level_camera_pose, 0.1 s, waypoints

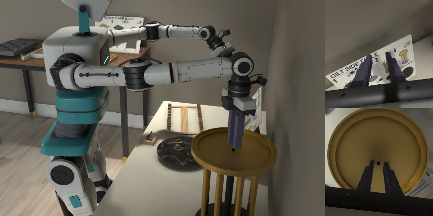R 232 572 978, 1 100 -2, 30 -2 -95, 24. L 366 544 1521, 61 67 -42, -58 1 -81, 36. Base. Camera 930, 0 42 91, 100 0 0
R558643495501600498530498405024 L591636630561567458442501419036 B500500500

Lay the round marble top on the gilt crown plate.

R558637495501600498531498405024 L590636629561567458442501419036
